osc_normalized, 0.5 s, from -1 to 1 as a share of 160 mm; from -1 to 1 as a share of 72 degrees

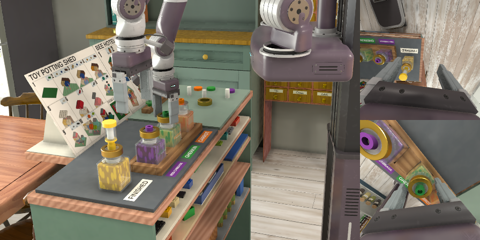R 412 46 986, 0 -1 -100, 72 -69 0, 74. L 414 394 1154, 1 0 -100, 34 94 0, 94. Base. Camera 120 1490 1534, 16 -92 -36, -99 -15 -4

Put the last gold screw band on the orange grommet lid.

[-0.007, -0.020, 0.166, -0.001, 0.001, 0.008, -0.57, 0.000, 0.000, 0.000, 0.000, 0.000, 0.000, -1.00, 0.000, 0.000, 0.000]
